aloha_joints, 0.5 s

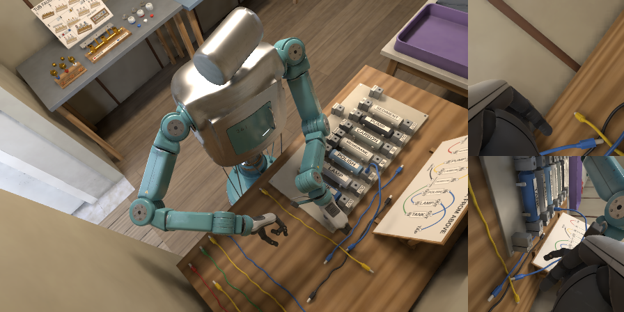R joints 49 57 -54 115 76 -41 -69, 501 -161 184, 70 12 -71, -17 99 0, 18, tips 15 24 124, 15 71 126, 7 44 74. L joints 42 -1 -45 86 -18 -82 44, 583 37 130, 26 15 -95, -96 -3 -27, 18, tips 15 -24 124, 15 -70 125, 7 -44 74. Torso joints 358. Base. Camera 674 -234 1147, -49 11 -87, 54 82 -20
[0.730, -0.019, -0.783, 1.504, -0.312, -1.425, 0.763, 0.19, 0.015, -0.024, 0.124, 0.015, -0.070, 0.125, 0.007, -0.044, 0.074, 0.862, 0.989, -0.947, 2.011, 1.318, -0.708, -1.212, 0.19, 0.015, 0.024, 0.124, 0.015, 0.071, 0.126, 0.007, 0.044, 0.074, 0.358, 0.000, 0.000, 0.000]

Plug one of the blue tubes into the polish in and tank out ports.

[0.777, -0.003, -0.820, 1.327, -0.275, -1.316, 0.892, 0.19, 0.015, -0.023, 0.125, 0.015, -0.070, 0.125, 0.007, -0.043, 0.074, 0.862, 0.990, -0.947, 2.012, 1.320, -0.709, -1.212, 0.19, 0.015, 0.024, 0.124, 0.015, 0.071, 0.126, 0.007, 0.044, 0.074, 0.358, 0.000, 0.000, 0.000]
